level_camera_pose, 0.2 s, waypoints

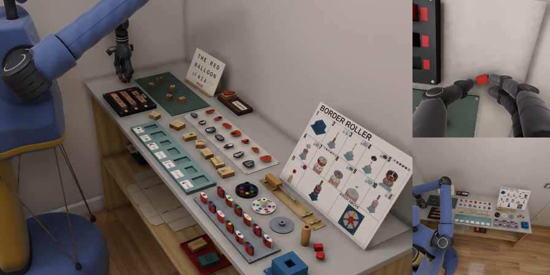R -391 1038 2278, 0 100 0, -55 0 84, 28, tips 0 -26 177, 15 25 178, -15 24 178. Base. Camera 1065, 0 52 85, 100 0 0
R402760819500600500445500584028t500500500i500500500m500500500 B500500500

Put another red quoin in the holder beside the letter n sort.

hold
